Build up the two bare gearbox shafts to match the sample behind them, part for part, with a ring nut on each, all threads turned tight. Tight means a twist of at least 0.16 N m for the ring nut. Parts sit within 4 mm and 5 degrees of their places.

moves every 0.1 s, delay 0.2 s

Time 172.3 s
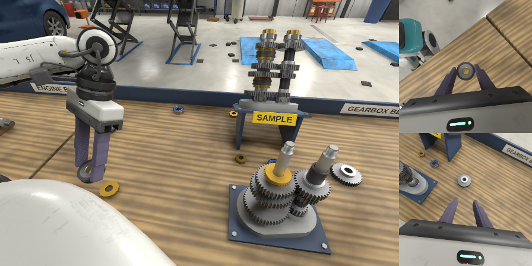C540 R620577303486583554597500525047e623531192 L441584320474590466420499560057e390529310 E540540

L519486498499490500500e509495510
L517488498499492500500e508497509
L517489498500492500500e506495507
L517490498499492500500e506487505
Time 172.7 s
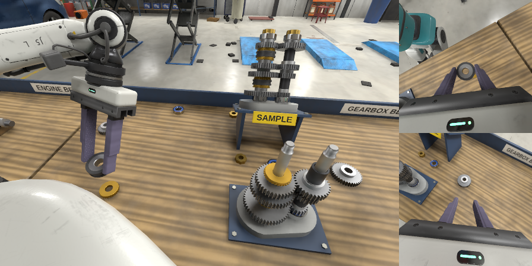C540 R620577303486583554597500525047e623531192 L449578319479590461412499547057e394527315 E540540

L518489498499492500500e509468501
L526484497499488500500e515447496
L535478495499484500500e522442495
L540476495499483500500e523454497
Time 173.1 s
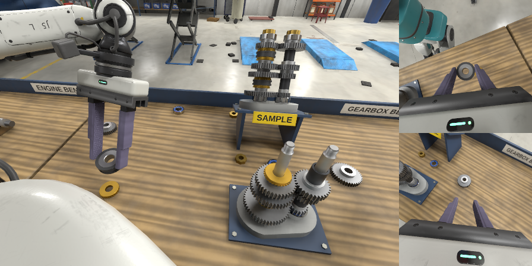C540 R620577303487583554597500525047e623531192 L456573318483589457407500536057e398519317 E540540

L540476495499482499500e521468499
L539476496498482499500
L539476496498482499500
L539476495499481499500
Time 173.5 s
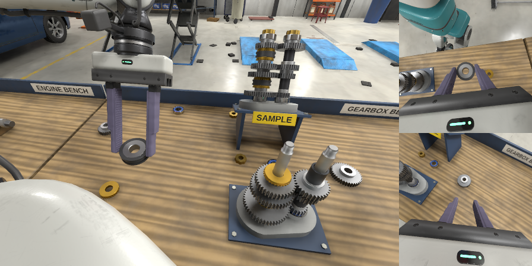C540 R620577303487583554597500525047e623531192 L475562316496588452400499508057e410496316 E540540

L539476495499481499500e514486498
L539478495498482499500
L539481496498482499500
L540484496498482499500
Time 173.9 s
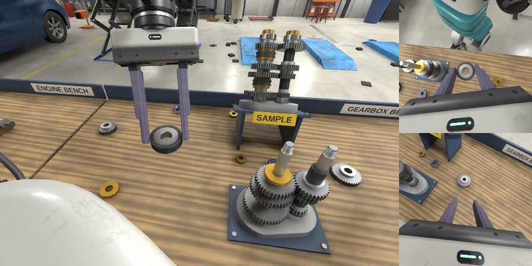C540 R620577303486583554597500525047e623531192 L490554314508587451401499484057e416490315 E540540

L541487495498482499500
L542491496499481499500e514492500
L543494496499481498500e512500505
L543496496499482498500e512503509
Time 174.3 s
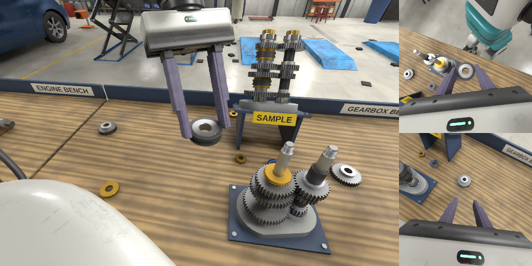C540 R620577303486583554597500525047e623531192 L508548311521586453409499458057e424484314 E540540

L544498496499482498500e514503510
L545499496499482498500e515502509
L543500496499482498500e516502508
L535500498499485498500e513501506
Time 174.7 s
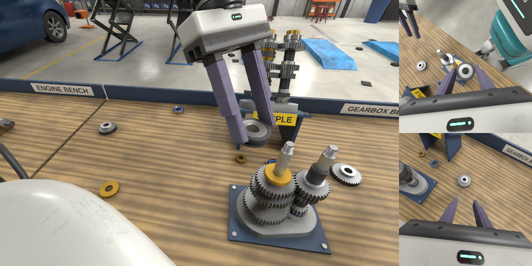C540 R620577303487583554597500525047e623531192 L527547309534584459424499435057e431483317 E540540

L526500499499489498500e510501504
L514499500500494498500e504501502
hold
hold
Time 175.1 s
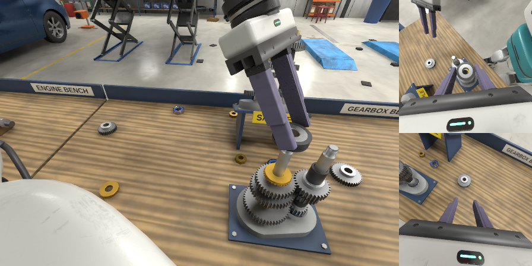C540 R620577303486583554597500525047e623531192 L541547308543583465438499422057e438484320 E540540

hold
hold
L500506500e499506505
L500512500e499511510
